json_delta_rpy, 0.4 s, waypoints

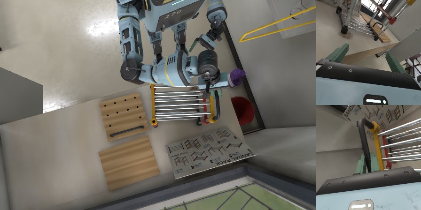R 580 -67 408, 50 22 -84, -34 -84 -43, 14. L 286 52 113, 50 -83 -24, -74 -55 37, 110. Base. Camera 632 -371 1190, -15 6 -99, 41 91 -1

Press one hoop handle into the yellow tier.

{"right": {"position": {"x": 0.0, "y": 0.1, "z": -23.0}, "grip": 0.00}, "left": {"position": {"x": 0.1, "y": -0.2, "z": 0.1}}, "base": {"forward": 0.0, "left": -0.2, "turn_left": 0.0}}
